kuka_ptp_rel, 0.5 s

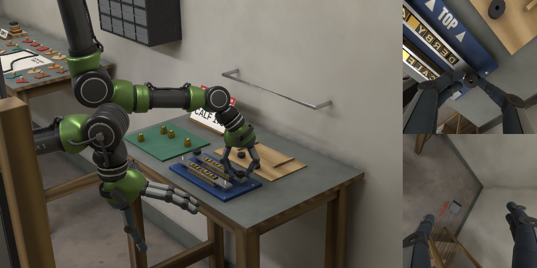R joints 2 -31 134 0 -102 0, 361 -231 229, 67 -2 -74, 74 -2 67, 126, tips 0 -75 146, 12 74 147, -12 74 147. L joints 21 -1 82 23 -48 142, 487 340 49, -2 0 -100, 99 -12 -2, 24, tips 0 22 146, 12 -19 147, -12 -20 147. Torso joints 825. Base. Camera 548 -1250 888, -10 91 -41, 100 9 -4

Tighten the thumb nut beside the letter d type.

R: PTP_REL {A1 0.07, A2 -0.05, A3 0.03, A4 0.01, A5 0.03, A6 -0.07}
L: PTP_REL {A1 -1.12, A2 -0.32, A3 0.37, A4 -5.93, A5 1.44, A6 9.28}
L: GRIP(0.8)
L: SET_thumb({thumb_x 0.0, thumb_y -22.2, thumb_z -10.0})
L: SET_index({index_x 0.0, index_y 15.5, index_z -7.3})
L: SET_middle({middle_x 0.0, middle_y 14.4, middle_z -6.4})
